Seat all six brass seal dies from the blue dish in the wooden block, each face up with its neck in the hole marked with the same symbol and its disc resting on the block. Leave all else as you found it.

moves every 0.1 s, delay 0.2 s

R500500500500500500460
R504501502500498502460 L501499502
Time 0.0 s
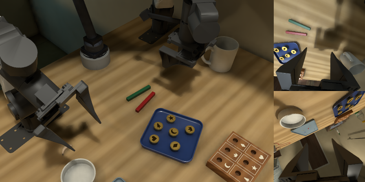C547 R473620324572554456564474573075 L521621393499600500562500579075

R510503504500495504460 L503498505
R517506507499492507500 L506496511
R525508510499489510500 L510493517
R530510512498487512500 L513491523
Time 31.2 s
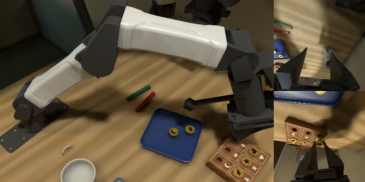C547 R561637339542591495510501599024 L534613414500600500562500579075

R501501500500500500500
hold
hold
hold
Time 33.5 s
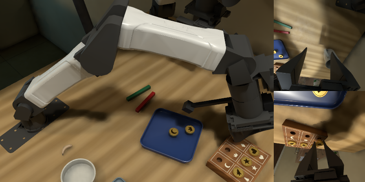C547 R561639339542591495510501600024 L534613414500600500562500579075

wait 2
R499502500
R499503500
R499504501
R501503500
R501504500
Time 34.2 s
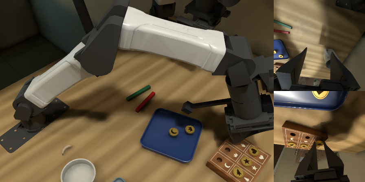C547 R561640339541591495510501600024 L534613414500600500562500579075

R502505500
hold
hold
hold
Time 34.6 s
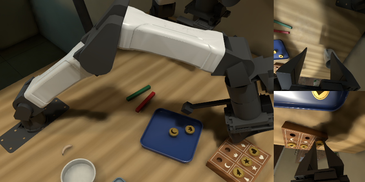C547 R561641339541591495510501600024 L534613414500600500562500579075

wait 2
R501500500
R501497500
R501496500
R502496500
hold
R501498500
hold
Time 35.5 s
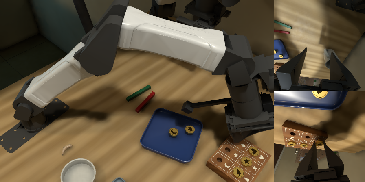C547 R561640339542591495510501600024 L534613414500600500562500579075

hold
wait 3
R499502500
R499504500
R499505500
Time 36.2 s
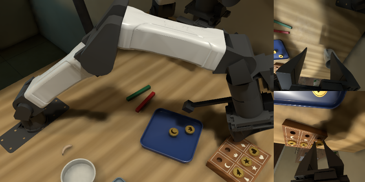C547 R561639339542591495510501600024 L534613414500600500562500579075

R500504500
R501504500
R501505499
R502505500
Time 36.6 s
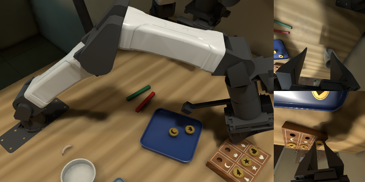C547 R561641339542591495510501600024 L534613414500600500562500579075

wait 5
R502500500
R501497500
R501496500
R501497500
hold
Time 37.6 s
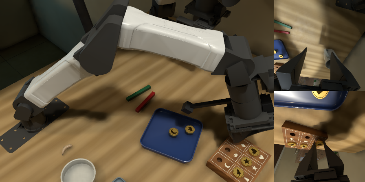C547 R561640339542591495510501600024 L534613414500600500562500579075

hold
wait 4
R500503500
R500505500
R501507500
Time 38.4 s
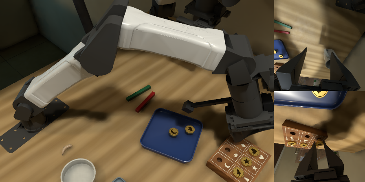C547 R561640339542591495510501600024 L534613414500600500562500579075

R501507499
R501505499
hold
hold
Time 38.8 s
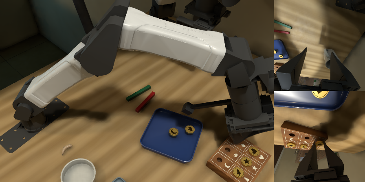C547 R561641339542591495510501599024 L534613414500600500562500579075

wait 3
R501501500500500500510
R501501500500500500509
R500501500
hold
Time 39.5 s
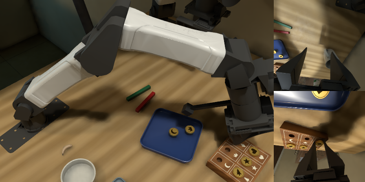C547 R561642339542591495510501599034 L534613414500600500562500579075

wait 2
R498493501
R493485503
R479482507500499501500
R464486512500498502500
R450494516500497503500
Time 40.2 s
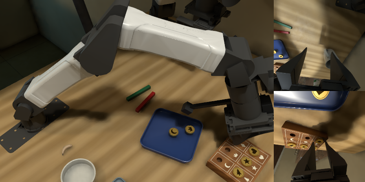C547 R560640339542591495510501600033 L534613414500600500562500579075

R446501517501497503500
R453507515500497503500
R464511512500498502500
R480513508
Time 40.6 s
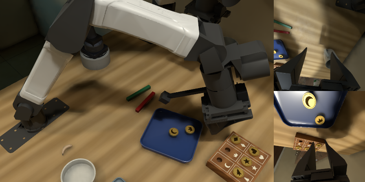C547 R544637344539592497507501600033 L534613414500600500562500579075

R491512504
R498508501
hold
hold
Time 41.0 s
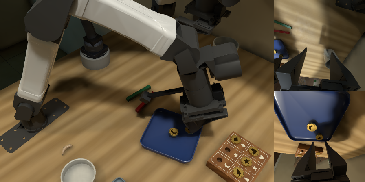C547 R535641348537593498505501600033 L534613414500600500562500579075

R500500500
R500501500
R499504501500500500500
R498506502
R498508501
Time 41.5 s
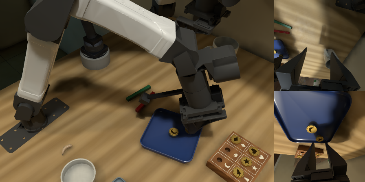C547 R535642348537593498505501600033 L534613414500600500562500579075

R499507500
R500505500
hold
hold
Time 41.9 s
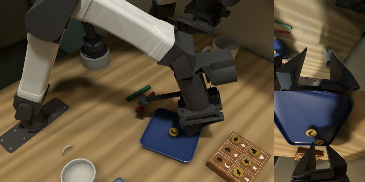C547 R534645348537593498505501600033 L534613414500600500562500579075

R501500500500500500488
hold
hold
hold
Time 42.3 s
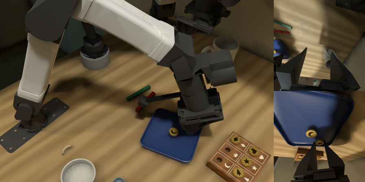C547 R534645348537593498505501600024 L534613414500600500562500579075

hold
R500500500500500500496
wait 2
R503491498500501500500
R507482495
R518475487500503500500
R528474478500505500500
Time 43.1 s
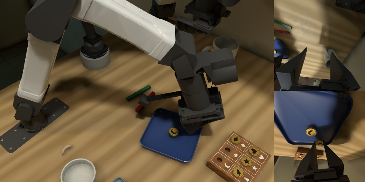C547 R535643348537593498505501600024 L534613414500600500562500579075

R537479471500506500500
R541486469500506500500
R535496472500505500500
R526504478500504501500
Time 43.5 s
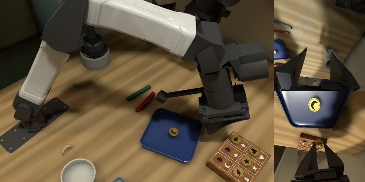C547 R544635341538593496510501599024 L534613414500600500562500579075

R514509486500503501500
R505511492
R500510497
R500508499
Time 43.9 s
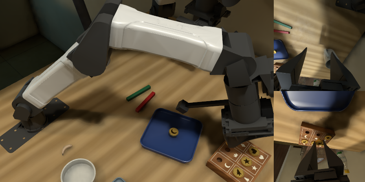C547 R555636332537593493516501599024 L534613414500600500562500579075

R500504499
hold
hold
hold
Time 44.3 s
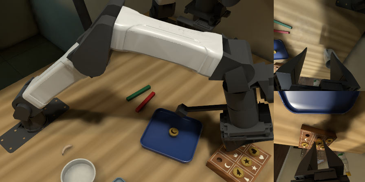C547 R554638332536593493516501599024 L534613414500600500562500579075

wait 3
R502501501
R502503502
R502504501
R501505500
R501506500
R501508501
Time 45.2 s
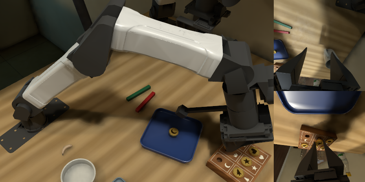C547 R555639332537593493516501599024 L534613414500600500562500579075

hold
hold
hold
R501501500500500500510
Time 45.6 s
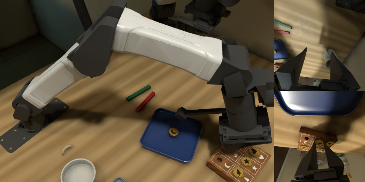C547 R555642332536593493516501599024 L534613414500600500562500579075

R501501499500500500509
hold
R501500500
hold
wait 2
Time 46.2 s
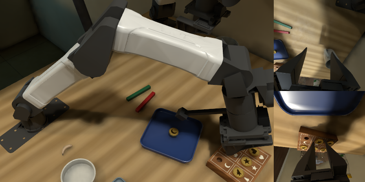C547 R555642332537593493516501599033 L534613414500600500562500579075

R498493502
R495486504
R482483508500499500500
R469486513500497500500
R458492518500497501500
R453498520500496501500
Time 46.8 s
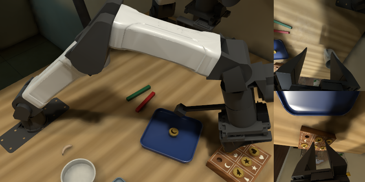C547 R553638333537593494516500599033 L534613414500600500562500579075

R451503521500496501500
R453507521500496500500
R461509518500497500500
R468510513500498501500
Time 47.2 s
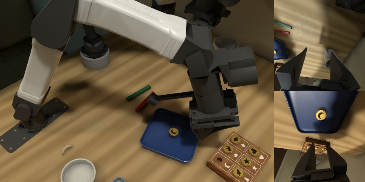C547 R536636340536593495511501599033 L534613414500600500562500579075

R482511508
R491512503
hold
R499503500
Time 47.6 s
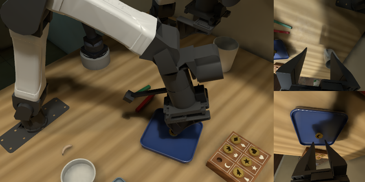C547 R524640346535594497508501600033 L534613414500600500562500579075

hold
hold
R501503500
R502507500
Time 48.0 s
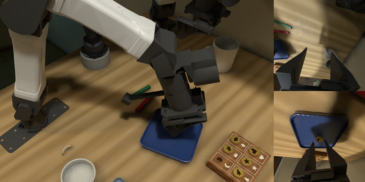C547 R523642346535594497508501600033 L534613414500600500562500579075

R501508499
R501507499
R500505500
hold
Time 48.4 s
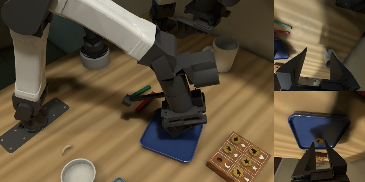C547 R523644346535594497508501600033 L534613414500600500562500579075

hold
R500501500500500500488
hold
hold
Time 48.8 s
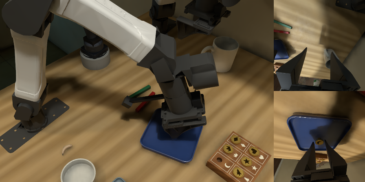C547 R523645346535593497508501600033 L534613414500600500562500579075

hold
hold
R501501499500500500496
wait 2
R503492498
R507484495500501499500
R516479488500503500500
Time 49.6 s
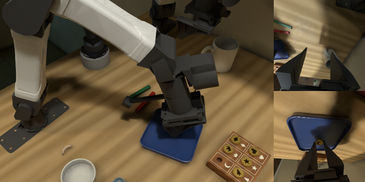C547 R523645346535594497508500600024 L534613414500600500562500579075

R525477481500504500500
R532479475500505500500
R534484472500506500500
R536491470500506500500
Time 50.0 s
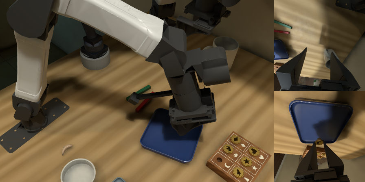C547 R529638342535593496511501599024 L534613414500600500562500579075

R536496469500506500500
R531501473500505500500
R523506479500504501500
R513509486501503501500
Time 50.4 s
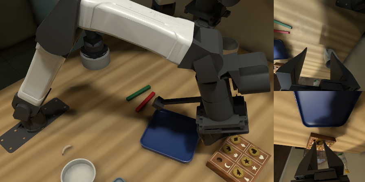C547 R542634331535593493519501598024 L534613414500600500562500579075

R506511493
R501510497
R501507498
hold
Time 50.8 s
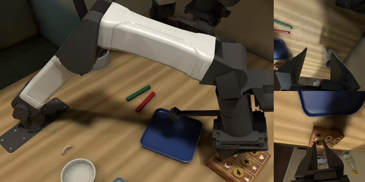C547 R549637325534594492522500597024 L534613414500600500562500579075

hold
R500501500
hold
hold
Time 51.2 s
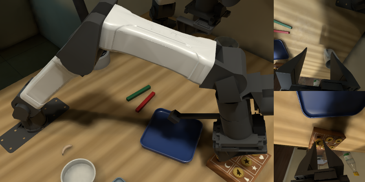C547 R549638325534594492523500597024 L534613414500600500562500579075

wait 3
R501501500501500504500
R500502500502500508500
R500502500502500509500
R499502500502500508500
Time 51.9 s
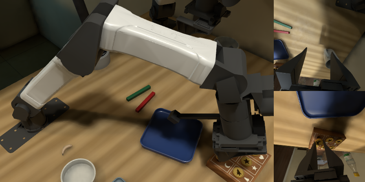C547 R549638325533594492523500597024 L534613414500600500562500579075

hold
hold
hold
hold
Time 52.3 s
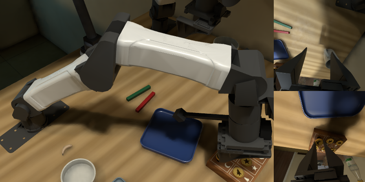C547 R548639325523597494522500597024 L534613414500600500562500579075

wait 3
R500501501
R500502503
R500503502
R500503501500500500500
R500505500
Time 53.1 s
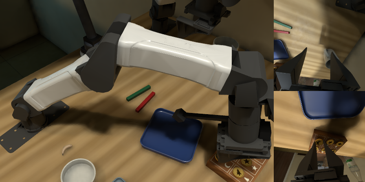C547 R548640325523597494522500597024 L534613414500600500562500579075

R500508499
hold
hold
hold
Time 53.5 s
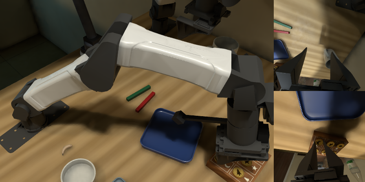C547 R548642325523597495522500597024 L534613414500600500562500579075

R500501500500500500510
R501501500500500500509
hold
hold
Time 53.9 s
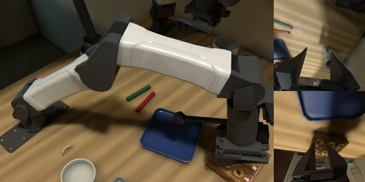C547 R548642325523597494523500597034 L534613414500600500562500579075

R500500501
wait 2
R499492501
R498482501500500500512
R493473502
R487468504500500500515
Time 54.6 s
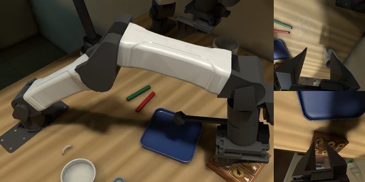C547 R548641325523597494522500597033 L534613414500600500562500579075

R480466507
R477467507
R478474506
R482481505
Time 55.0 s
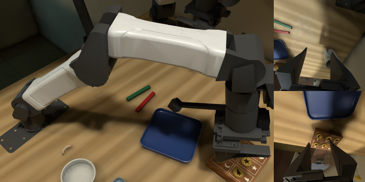C547 R544630326523597494522501597060 L534613414500600500562500579075

R489490504
hold
R498499501
hold
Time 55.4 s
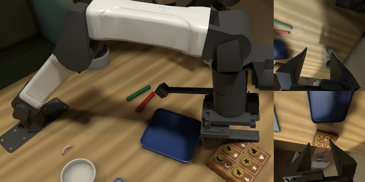C547 R538623328523597494522500597060 L534613414500600500562500579075

R499499500
hold
hold
hold
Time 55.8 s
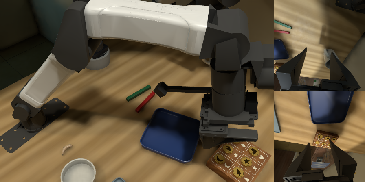C547 R537622328523597494522500597060 L534613414500600500562500579075

hold
hold
hold
hold
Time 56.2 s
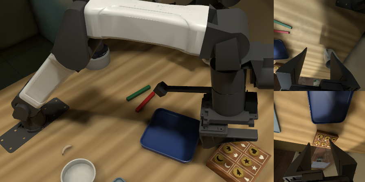C547 R537623328523597494522500597060 L534613414500600500562500579075

done
